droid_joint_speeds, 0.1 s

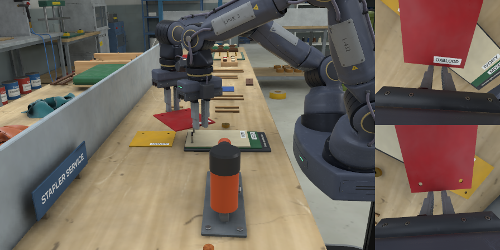R joints -16 60 30 54 -44 86 -80, 569 29 84, 1 -3 -100, 82 57 0, 16. L joints -5 28 10 93 -28 68 -28, 475 168 82, -1 2 -100, -82 -58 -1, 16. Torso joints 442. Base. Camera 415 1030 388, 10 -94 -34, -99 -10 -2

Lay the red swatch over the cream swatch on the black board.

[-0.02, -0.04, 0.14, 0.19, -0.09, -0.03, -0.71, 0.86, -0.32, -0.32, -0.12, 0.56, 0.10, -0.16, 1.23, 0.85, 0.000, 0.000, 0.000, 0.00]
